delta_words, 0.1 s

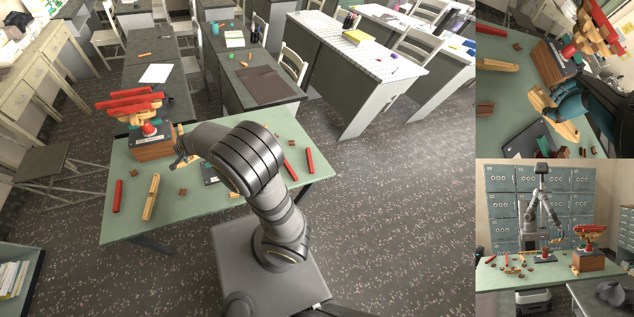R -221 584 410, 2 100 2, -66 0 75, 15, tips 14 25 105, 18 53 105, 3 52 106. Base. Head -17 55. Camera 766, 0 82 58, 100 0 0

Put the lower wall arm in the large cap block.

R right 60 up 9 away 28 cw 12 tipright 1 close 14t501517495i500493498m500494497 B500500500
